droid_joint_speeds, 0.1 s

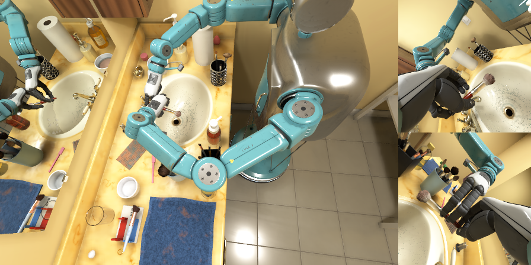R joints 97 4 -92 61 108 -37 -38, 593 131 172, 24 23 -94, 12 96 26, 3, tips 15 36 124, 21 55 125, 5 55 125. L joints 86 43 -76 76 131 -68 -84, 544 146 167, 13 -34 -93, 23 92 -30, 25, tips 15 -27 124, 21 -67 125, 4 -67 125. Torso joints 292. Base. Camera 274 541 859, 14 -40 -91, -98 -15 -8

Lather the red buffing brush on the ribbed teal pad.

[0.00, 0.00, 0.00, 0.00, 0.00, 0.00, 0.00, 1.00, 0.000, 0.000, 0.000, 0.000, 0.000, 0.000, 0.000, 0.000, 0.000, -0.05, -0.02, 0.00, -0.01, -0.02, 0.04, -0.03, 0.74, 0.000, 0.000, 0.000, 0.000, 0.000, 0.000, 0.000, 0.000, 0.000, 0.000, 0.000, 0.000, 0.00]
